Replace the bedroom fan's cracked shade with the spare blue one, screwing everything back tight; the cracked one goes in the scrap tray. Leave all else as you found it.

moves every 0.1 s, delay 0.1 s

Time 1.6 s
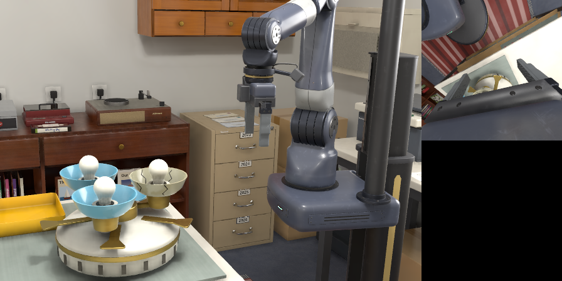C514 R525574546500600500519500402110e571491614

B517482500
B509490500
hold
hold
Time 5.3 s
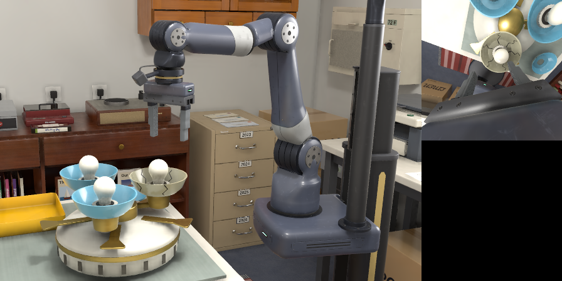C514 R475578554501600500421501561072e544519605

R485501502500513501500
hold
R501501501
R501501501500499500500
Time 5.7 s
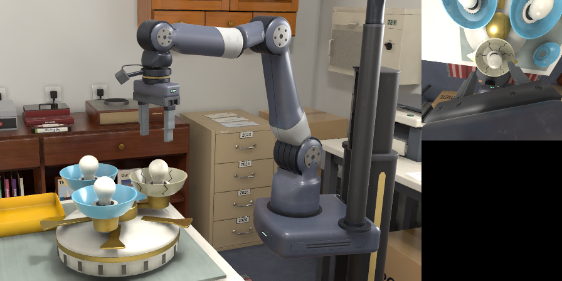C514 R472578554500600500426500567072e542520604

R501502502
R502512506500500500500
R503522510
R503529509500501500500
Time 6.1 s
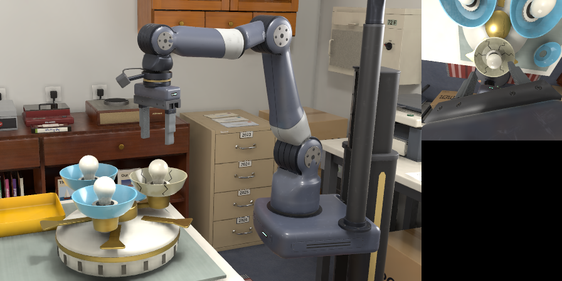C514 R473582556500600500426500567072e542520605

R502532505
R501533503
R500532502
R500527501
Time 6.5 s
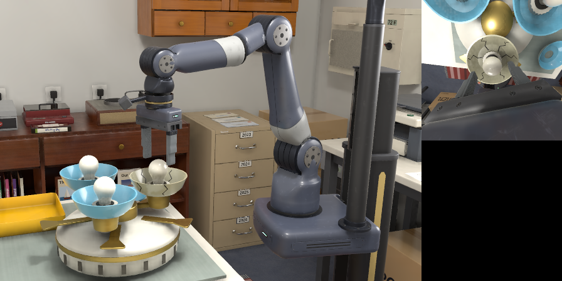C514 R473596557500600500426500567072e542520605

R500520501
R501511501
R501504501
hold
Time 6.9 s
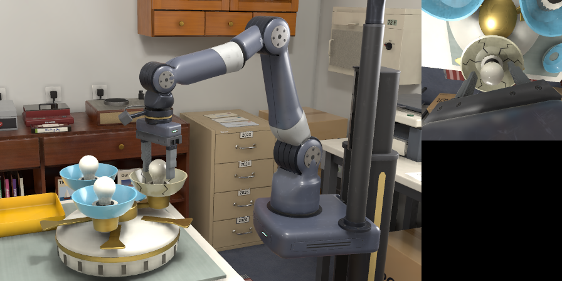C514 R473601557500600500426500567072e541520604

R500500501500500500469
hold
hold
hold
